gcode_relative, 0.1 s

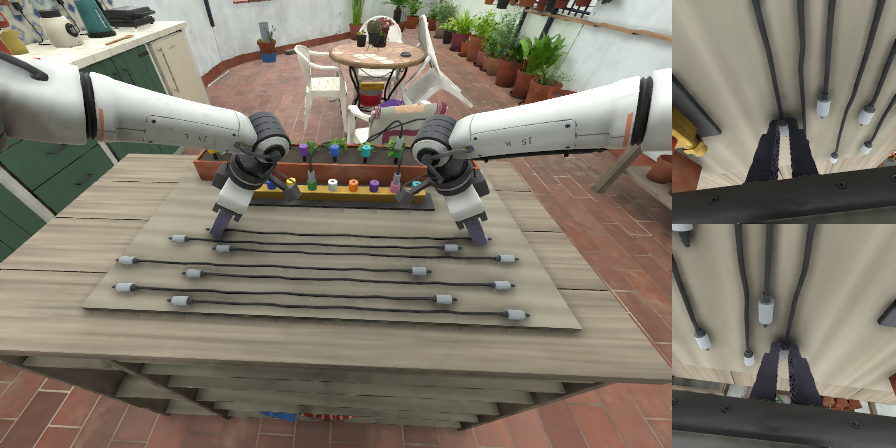R 508 -301 29, -2 -57 -82, 100 -4 0, 13. L 535 257 29, 3 57 -82, -100 5 0, 13. Base. Head 0 46. Camera 151 0 434, 70 0 -72, 0 -100 0

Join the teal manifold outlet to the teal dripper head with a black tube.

T1 G91 G1 X-0.5 Y1.9 Z13.6 A0.4 B0.0 C0.0 S0.5
T2 G91 G1 X0.5 Y-2.1 Z13.6 A0.0 B0.0 C0.0 S0.0
